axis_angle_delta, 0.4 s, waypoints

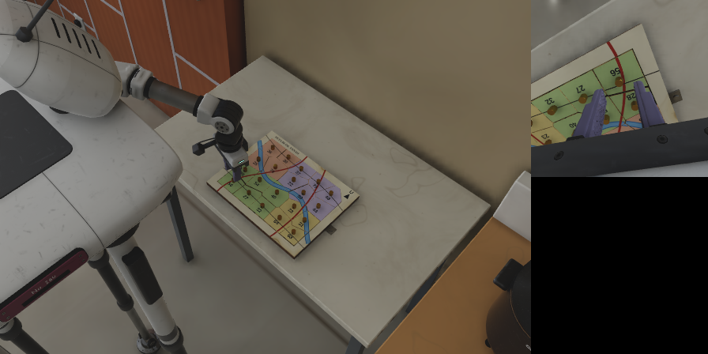R 524 47 66, 1 1 -100, 23 97 1, 36. Base. Camera -13 -636 1223, 41 42 -81, 71 -71 -1

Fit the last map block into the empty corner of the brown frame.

position: 0.0 0.0 8.4; rotation: 0.01 -0.99 -0.11 0.2; gripper: 9.8
base: 0.0 0.0 0.0
